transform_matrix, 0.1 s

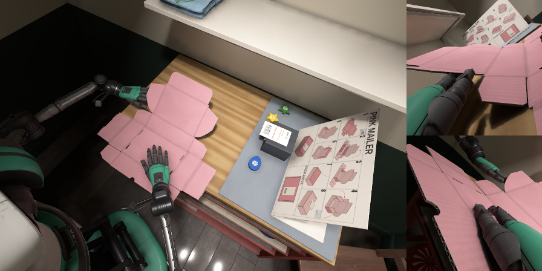R 413 111 797, 17 36 -92, 38 84 40, 31, tips 56 104 74, 27 145 94, 4 155 99, -18 147 96, -40 123 85. L 545 391 842, 37 -45 -81, -51 63 -58, 28, tips 55 -104 74, 25 -143 97, 4 -151 105, -18 -145 97, -40 -123 85. Base. Camera 343 -215 1640, 35 36 -87, 78 -62 6
right matrix: -0.910 0.378 0.170 0.413 0.414 0.837 0.358 0.111 -0.007 0.396 -0.918 0.797; gripper: 0.031; thumb: 0.056 0.104 0.074; index: 0.027 0.145 0.094; middle: 0.004 0.155 0.099; ring: -0.018 0.147 0.096; little: -0.040 0.123 0.085
left matrix: -0.775 -0.511 0.373 0.545 -0.632 0.634 -0.445 0.391 -0.009 -0.581 -0.814 0.842; gripper: 0.028; thumb: 0.055 -0.104 0.074; index: 0.025 -0.143 0.097; middle: 0.004 -0.151 0.105; ring: -0.018 -0.145 0.097; little: -0.040 -0.123 0.085
base: 0.000 0.000 0.000

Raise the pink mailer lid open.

right matrix: -0.909 0.394 0.135 0.412 0.416 0.855 0.309 0.107 0.007 0.337 -0.941 0.783; gripper: 0.017; thumb: 0.056 0.103 0.074; index: 0.026 0.143 0.097; middle: 0.004 0.141 0.113; ring: -0.017 0.140 0.104; little: -0.040 0.123 0.086
left matrix: -0.820 -0.457 0.346 0.528 -0.573 0.657 -0.490 0.379 -0.004 -0.600 -0.800 0.855; gripper: 0.029; thumb: 0.056 -0.103 0.075; index: 0.027 -0.144 0.095; middle: 0.004 -0.154 0.102; little: -0.040 -0.123 0.084
